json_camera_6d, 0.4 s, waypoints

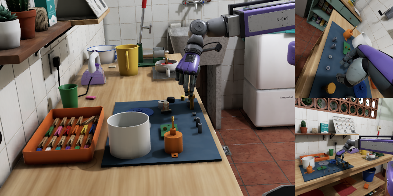R 157 -26 1352, -3 94 35, -36 32 -88, 26, tips 15 27 122, 23 68 123, 7 68 123, -8 32 78, -18 32 70. Base. Camera 513, -6 -95 -32
{"arm": {"position": [0.157, -0.026, 1.352], "rotation": [0.934, 0.148, -0.324, -0.355, 0.319, -0.879], "gripper": 0.026, "thumb": [0.015, 0.027, 0.122], "index": [0.023, 0.068, 0.123], "middle": [0.007, 0.068, 0.123], "ring": [-0.008, 0.032, 0.078], "little": [-0.018, 0.032, 0.070]}, "base": [0.000, 0.000, 0.000]}

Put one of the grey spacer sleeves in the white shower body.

{"arm": {"position": [0.170, 0.029, 1.248], "rotation": [0.991, 0.074, -0.115, -0.133, 0.325, -0.936], "gripper": 0.026, "thumb": [0.015, 0.027, 0.121], "index": [0.023, 0.068, 0.123], "middle": [0.007, 0.068, 0.123], "ring": [-0.008, 0.031, 0.078], "little": [-0.018, 0.032, 0.071]}, "base": [0.000, 0.000, 0.000]}
